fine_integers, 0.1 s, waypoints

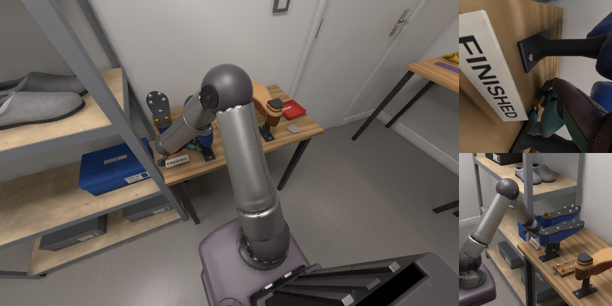R 542 42 4, -6 -70 -72, 99 5 -13, 18, tips 17 24 106, 17 69 108, 6 43 74, -10 40 66, -22 40 59. Base. Camera 10 124 626, 56 -25 -79, -40 -91 0
54243,4223,389,17109,18954,-8318,1758,1718,2364,10627,1722,6896,10785,642,4347,7407,-992,4021,6604,-2165,3951,5905,0,0,0

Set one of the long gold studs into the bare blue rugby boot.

54222,4224,362,17106,18958,-8325,1362,1706,2518,10626,1722,6396,10785,641,4348,7418,-998,4033,6485,-2095,3950,5845,5,-11,0
